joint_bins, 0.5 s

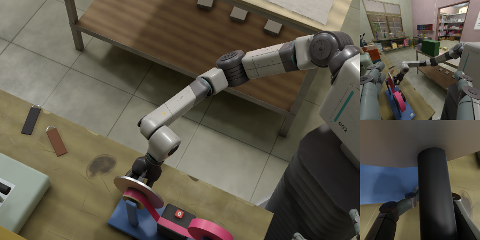R joints 33 38 -26 81 -140 65 -112, 666 -313 1005, 55 5 -83, 52 -80 30, 0, tips 0 -2 143, 12 7 146, -12 6 146. L joints 50 32 -7 97 -59 92 -133, 429 159 1505, -11 -98 -17, -99 12 -7, 126, tips 0 75 145, 12 -74 147, -12 -74 147. Torso joints 423. Camera 893 244 2498, -29 -41 -86, -85 52 4

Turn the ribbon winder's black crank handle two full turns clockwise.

126 127 125 188 113 173 169 0 128 139 122 128 120 124 128 120 124 128 128 128 129 128 128 128 255 128 128 128 128 128 128 128 128 128 128
